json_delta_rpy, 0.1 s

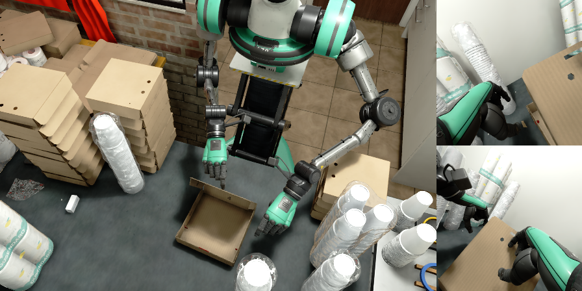R 530 22 212, 44 29 -85, 82 25 51, 33, tips 15 14 125, 15 79 126, 6 44 74, -10 40 66, -21 39 59. L 618 181 172, 35 -30 -89, -92 7 -39, 33, tips 15 -13 124, 15 -79 125, 6 -44 74, -10 -40 66, -22 -39 60. Base. Camera 1011 218 1192, -51 -22 -83, -38 93 -2

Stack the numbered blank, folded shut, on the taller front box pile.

{"right": {"position": {"x": 12.5, "y": 1.0, "z": -6.7}, "rotation": {"roll": 0.5, "pitch": 1.3, "yaw": -2.2}}, "left": {"grip": 0.35}}
